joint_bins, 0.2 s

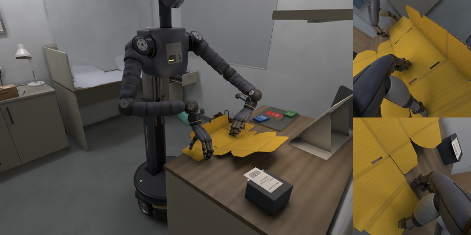R joints 25 35 -45 101 15 -77 31, 517 -224 842, -9 -27 -96, 98 15 -14, 84, tips 15 -3 125, 21 97 125, 4 97 125, -12 97 122, -28 97 106. L joints 43 27 -55 70 86 -68 -73, 529 107 836, 1 -2 -100, 9 100 -2, 96, tips 15 12 123, 21 -106 124, 4 -105 125, -13 -107 122, -28 -104 102. Torso joints 787. Base. Camera 1060 -906 1442, -65 63 -43, 70 71 -1

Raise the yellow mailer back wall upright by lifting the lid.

122 131 128 136 126 126 131 223 128 128 128 128 128 128 128 128 128 128 128 128 128 128 128 128 128 128 127 128 128 128 254 128 128 128 128 128 128 128 128 128 128 128 128 128 128 128 128 128 128 128
